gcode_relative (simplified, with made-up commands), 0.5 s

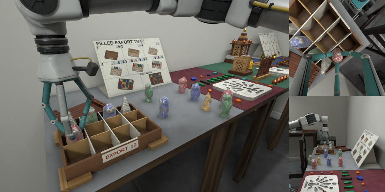R 588 187 72, 0 1 -100, -27 96 1, 33, tips 0 -21 199, 21 12 199, -19 12 199. Base. Camera 211 219 320, 74 -53 -41, -58 -81 -1

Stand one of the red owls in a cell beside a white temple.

G91 G1 X0.1 Y0.1 Z10.8 A0.0 B0.0 C0.0 S47.4
M100 (thumb) 0.0 -19.0 2.5
M100 (index) 22.6 12.2 5.3
M100 (middle) -22.6 11.5 5.3
